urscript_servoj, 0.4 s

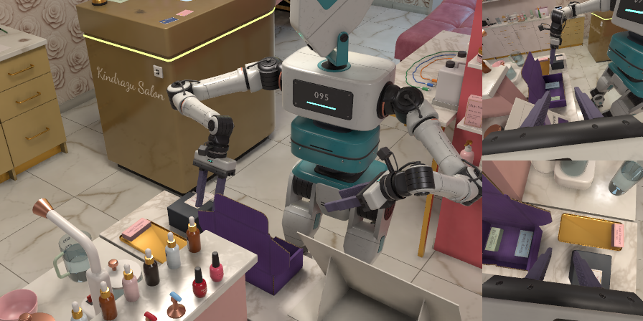R joints 76 50 -78 118 -117 88 69, 487 -207 134, 35 -2 -94, -6 -100 -1, 54. L joints 52 52 -24 90 -63 99 -57, 454 210 293, -7 -82 -57, -100 8 0, 61. Torso joints 376. Base. Camera 1632 739 1233, -69 -49 -53, -56 83 -4
servoj([1.3217, 0.8811, -1.3568, 2.0555, -2.0341, 1.5286, 1.2040]) # right
rq_move(147) # right
servoj([0.9064, 0.9007, -0.4144, 1.5691, -1.0947, 1.7258, -1.0024]) # left
rq_move(134) # left
set_torso([0.376])
set_base([0.000, 0.000, 0.0000])

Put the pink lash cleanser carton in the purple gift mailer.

servoj([1.2871, 1.0970, -1.3597, 1.9341, -1.9802, 1.3481, 0.9011]) # right
rq_move(141) # right
servoj([0.9084, 0.9006, -0.4153, 1.5693, -1.0954, 1.7268, -1.0010]) # left
set_base([0.000, 0.000, 0.0004])
